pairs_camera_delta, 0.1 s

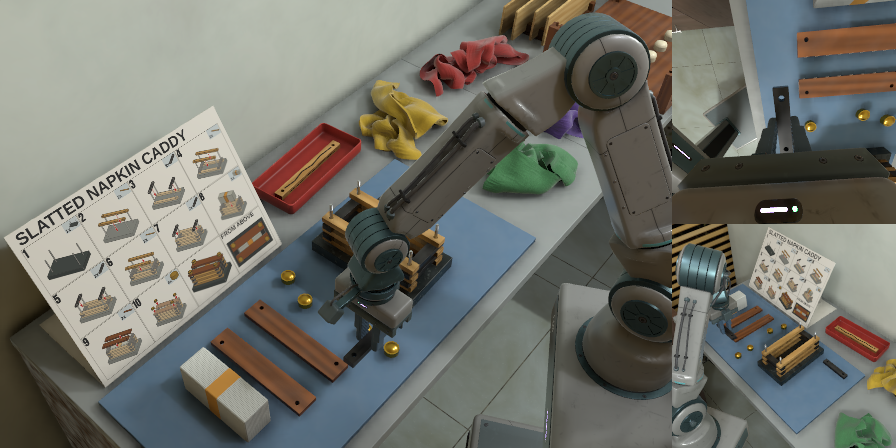R 53 176 1159, -1 69 72, -76 -48 44, 19. Base. Camera 1091, 0 -68 -73

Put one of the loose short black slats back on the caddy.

position x=+19 y=-51 z=+12 rotation rx=+0.0 ry=+0.2 rz=-0.2 grip=-19 | base forward=+0 left=+0 turn_left=+0.0
